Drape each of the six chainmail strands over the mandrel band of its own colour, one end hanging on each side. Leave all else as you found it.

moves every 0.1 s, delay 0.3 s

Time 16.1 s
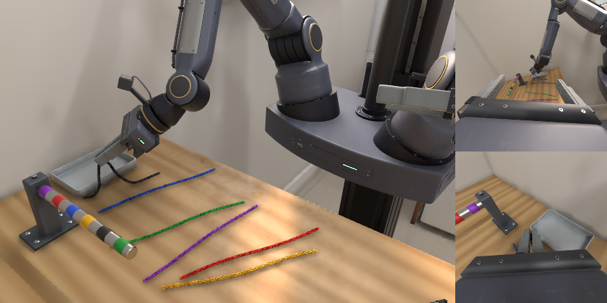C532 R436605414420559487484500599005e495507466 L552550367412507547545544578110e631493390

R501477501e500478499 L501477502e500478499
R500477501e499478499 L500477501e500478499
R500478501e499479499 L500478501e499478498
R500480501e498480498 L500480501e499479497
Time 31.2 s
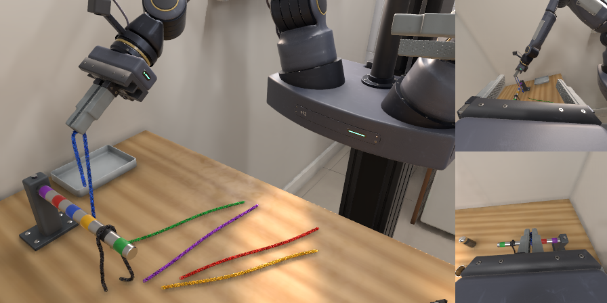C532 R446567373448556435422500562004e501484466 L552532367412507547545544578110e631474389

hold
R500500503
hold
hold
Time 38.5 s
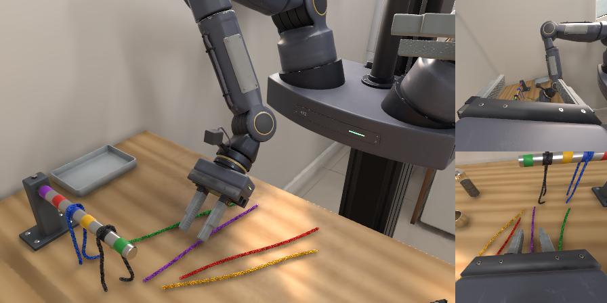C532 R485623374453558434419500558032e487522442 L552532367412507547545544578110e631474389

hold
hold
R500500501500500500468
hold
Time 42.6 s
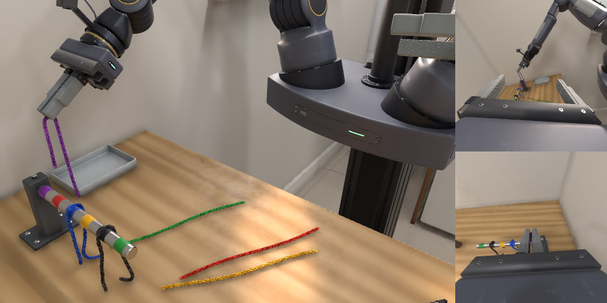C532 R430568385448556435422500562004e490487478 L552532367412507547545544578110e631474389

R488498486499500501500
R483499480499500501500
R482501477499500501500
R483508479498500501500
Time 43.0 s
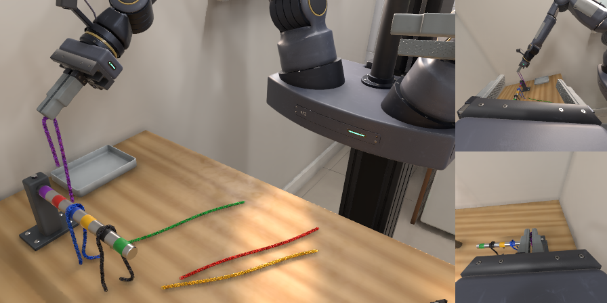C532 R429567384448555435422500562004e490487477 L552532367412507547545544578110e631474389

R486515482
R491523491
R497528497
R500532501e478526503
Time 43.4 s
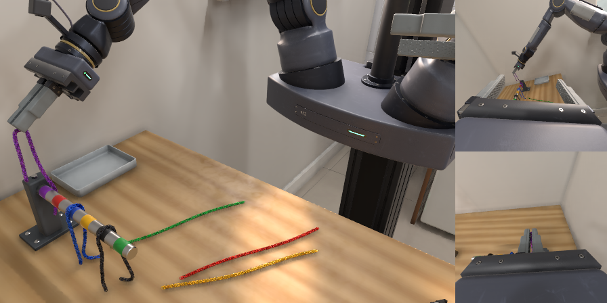C532 R421570374448554434422500562004e487495467 L552532367412507547545544578110e631474389

R500532501e481525502
R501529501
R501525502
R501518502
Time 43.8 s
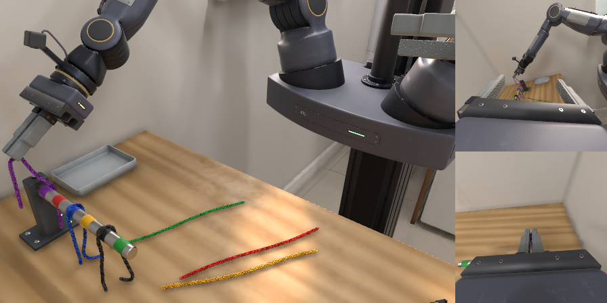C532 R420582372447553434422500562004e479505467 L552532367412507547545544578110e631474389

R501513501
R501506501
hold
hold
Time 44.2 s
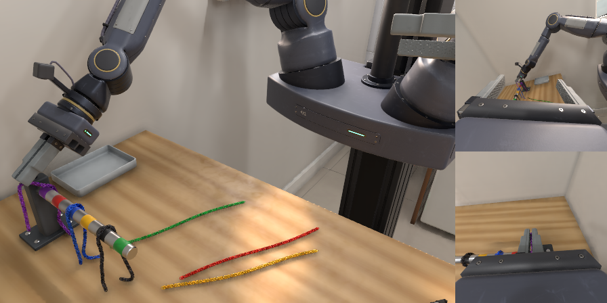C532 R420592372448553434422500562004e474512468 L552532367412507547545544578110e631474389

hold
hold
hold
hold
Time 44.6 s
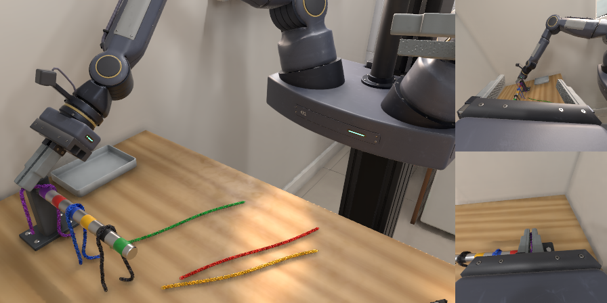C532 R420593372448553434422500562004e474512468 L552532367412507547545544578110e631474389

hold
R500499500500500500528
hold
hold
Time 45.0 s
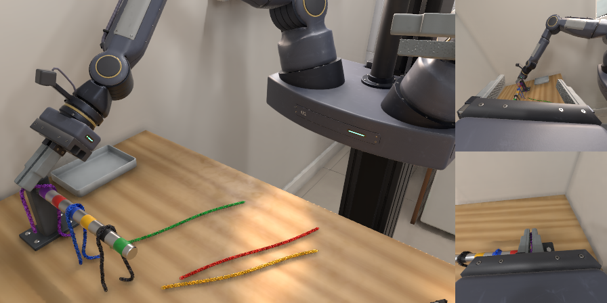C532 R420593372448553434422500562004e474512468 L552532367412507547545544578110e631474389

hold
hold
hold
hold
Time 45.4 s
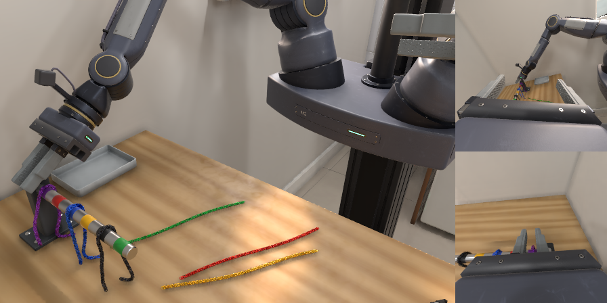C532 R420593372448553434422500562031e474512468 L552532367412507547545544578110e631474389

hold
hold
hold
R502498503
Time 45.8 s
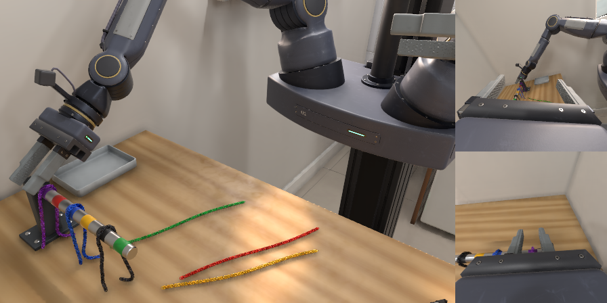C532 R420593372448553434422500562032e474512468 L552532367412507547545544578110e631474389

R510492509500501500500
R521486515501502500500
R534485520501504499500
R543492521501506499500
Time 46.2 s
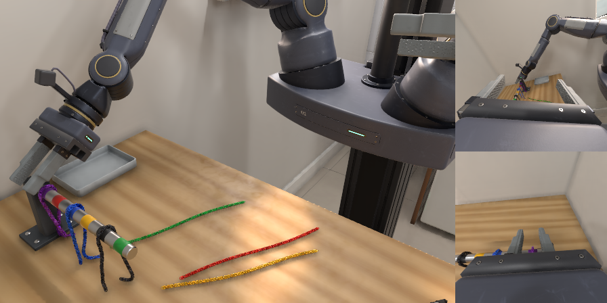C532 R420593372448553434422500562032e474512468 L552532367412507547545544578110e631474389

R548503518502507499500
R549514515502506499500e510492490
R545524511501505499500
R543532509501504499500
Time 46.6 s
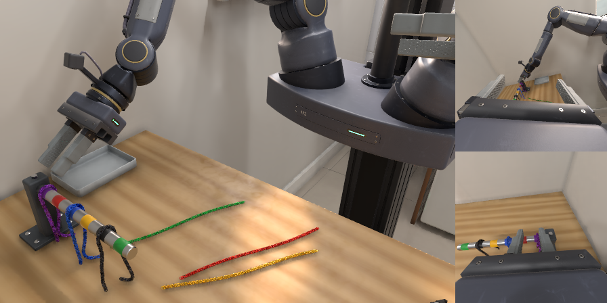C532 R435588380444555438426500567032e479501472 L552532367412507547545544578110e631474389

R540534507501503499500
R541535508501502499500
R540533507501502499500
R540533507501502499500
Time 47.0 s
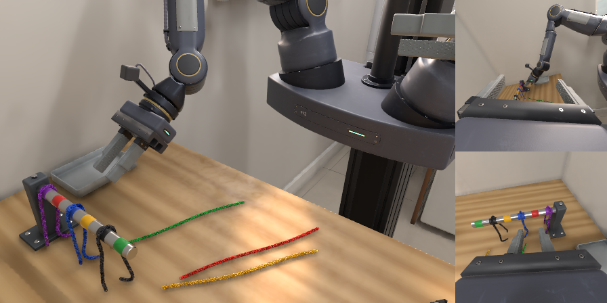C532 R453599385441557443430500572032e479506465 L552532367412507547545544578110e631474389

R534528506
R525520505500501499500
R513511503
R505504502
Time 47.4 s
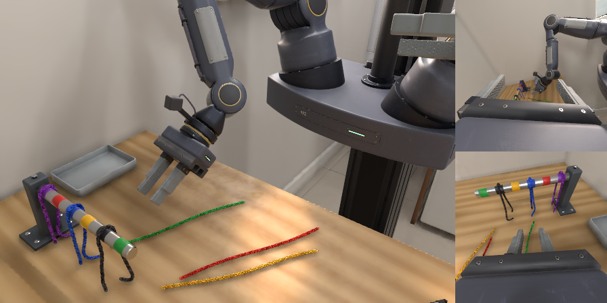C532 R467611387440558445432500574032e478513458 L552532367412507547545544578110e631474389

hold
hold
R496506498
R493514495
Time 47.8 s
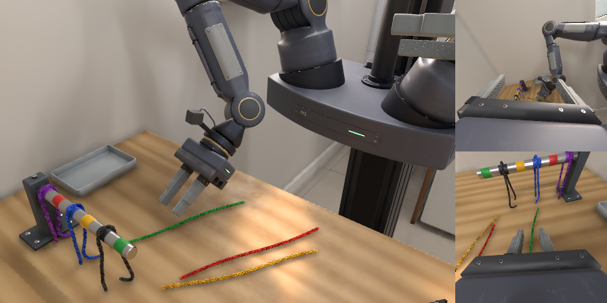C532 R474617388440559446433500574032e479519453 L552532367412507547545544578110e631474389

R491519493
R491519493500501500500e500516491
R493514495
R496509497
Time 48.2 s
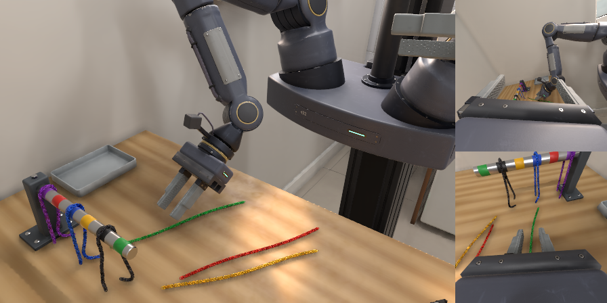C532 R473620387440559446433500574032e478521453 L552532367412507547545544578110e631474389

R498504499
hold
hold
R500500501
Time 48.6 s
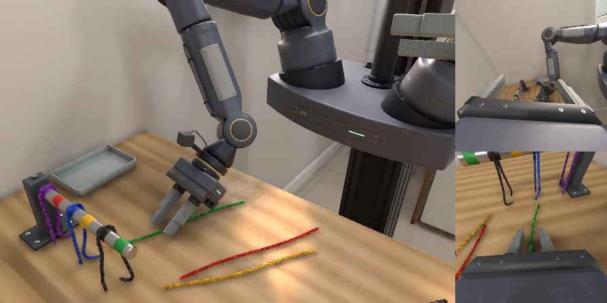C532 R470626384439559446434500575032e478527450 L552532367412507547545544578110e631474389

R500500501500500500468
hold
hold
hold
hold
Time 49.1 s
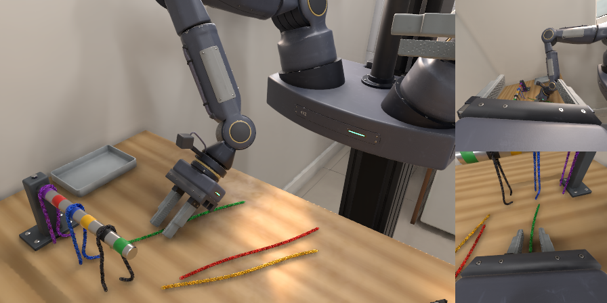C532 R469627384439559446434500575031e478527450 L552532367412507547545544578110e631474389

hold
R500497500500499500500
R500486500500498500500
R500472500500497500500
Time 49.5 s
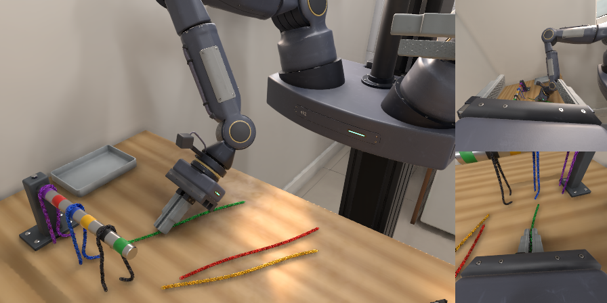C532 R469627384439559447434500575004e478527450 L552532367412507547545544578110e631474389

R501457499500496500500
R501447496500495501500
R500444492500494501500
R500445487499495500500
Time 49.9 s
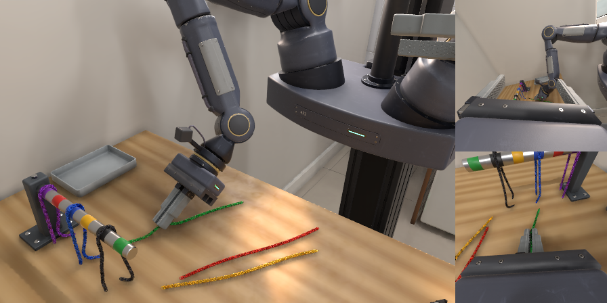C532 R469619384441559445431500573004e479518454 L552532367412507547545544578110e631474389

R500445480499495500500e520461514
R500448475499496501500
R500450469499496501500
R500454466499497501500
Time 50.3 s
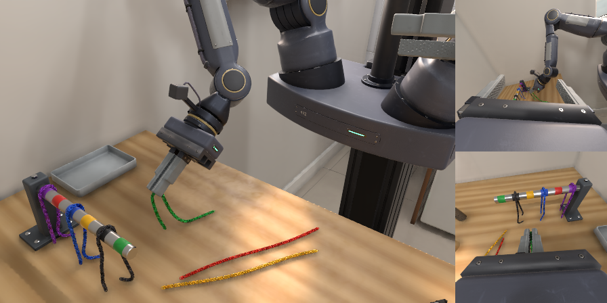C532 R470597380445558440426500568004e485501462 L552532367412507547545544578110e631474389

R500458463498497501500
R500464463498498501500
R500474470499499501500
R500482478499499501500
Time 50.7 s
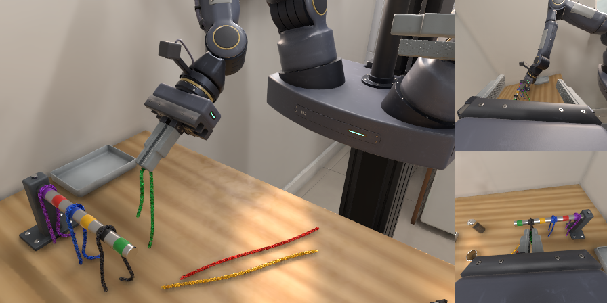C532 R469577366447557437423499564004e493492462 L552532367412507547545544578110e631474389

R500490489
hold
R500498501
hold
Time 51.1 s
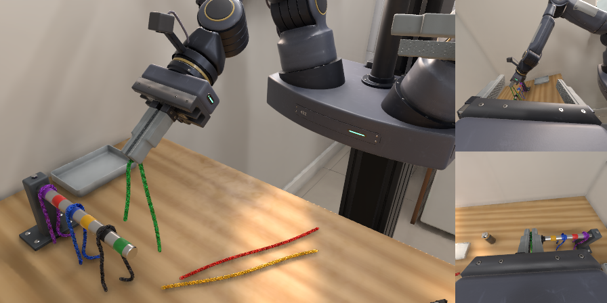C532 R469568354448555435422500562004e496492458 L552532367412507547545544578110e631474389

hold
hold
hold
R500500502
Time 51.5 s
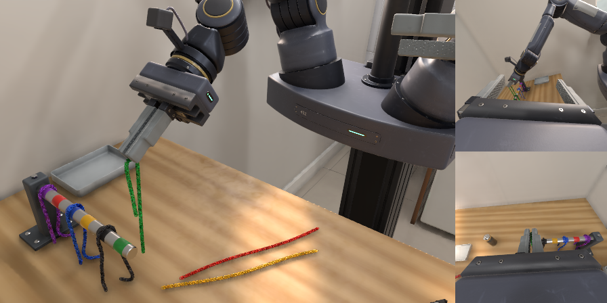C532 R469567354448555435422500562004e496492458 L552532367412507547545544578110e631474389

R499500502
R499499502
hold
hold
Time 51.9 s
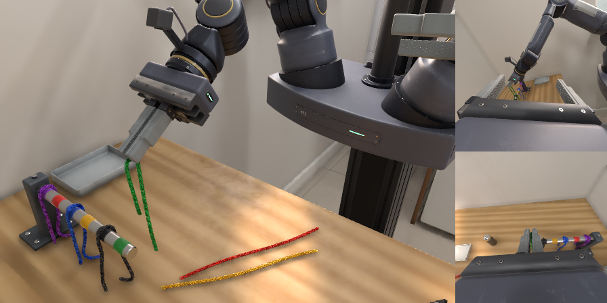C532 R469567354448555435422500562004e496492458 L552532367412507547545544578110e631474389

hold
hold
hold
R495499494
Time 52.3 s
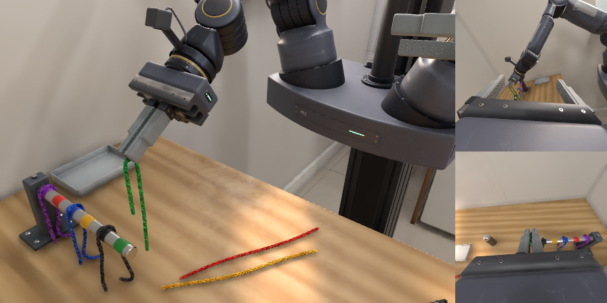C532 R469567354448555435422500562004e496492458 L552532367412507547545544578110e631474389

R488499486499500501500
R483500480
R481502478498500501500
R483507479
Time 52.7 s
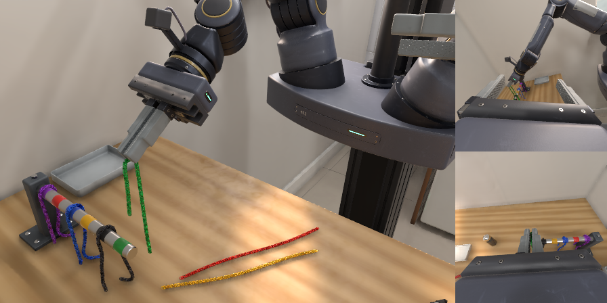C532 R468567353448555435422500562004e496492457 L552532367412507547545544578110e631474389

R485515483499501501500
R491523490499500501500
R496529497
R499532501
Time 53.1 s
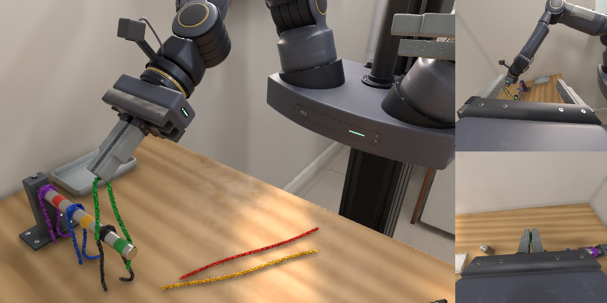C532 R460570343447554434422500562004e494500449 L552532367412507547545544578110e631474389

R500531502
R501528502
R501524502
R500520502
